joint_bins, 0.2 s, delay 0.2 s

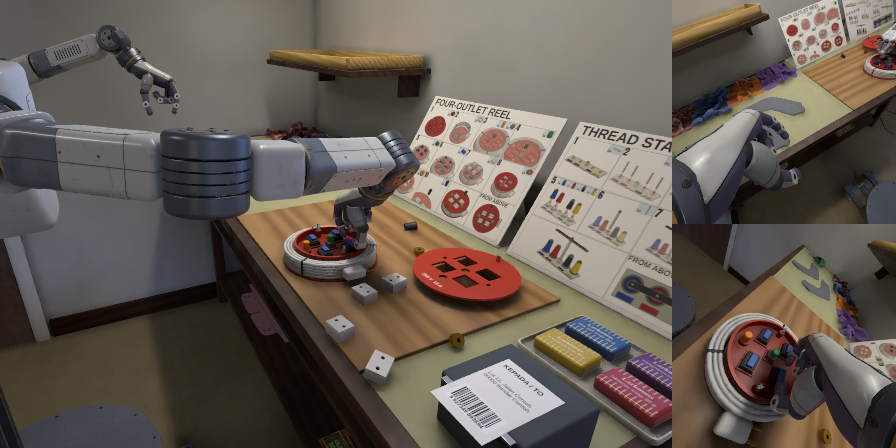R joints 89 52 -98 66 131 -71 -79, 603 -310 848, 0 3 -100, 11 99 3, 15, tips 17 26 107, 17 68 108, 6 43 74, -10 40 66, -21 39 59. L joints 69 96 -49 116 114 -68 16, 422 360 1030, -10 -36 -93, -97 23 2, 27, tips 15 -14 124, 21 -77 125, 6 -34 76, -9 -32 67, -20 -34 61. Torso joints 588. Base. Camera 162 -966 1225, 49 78 -39, 85 -53 0

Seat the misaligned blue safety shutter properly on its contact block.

128 128 128 128 128 128 128 38 128 129 128 128 127 128 128 128 128 128 128 128 128 128 128 128 128 128 128 128 128 128 71 128 128 128 128 128 128 128 128 128 128 128 128 128 128 128 128 128 128 128
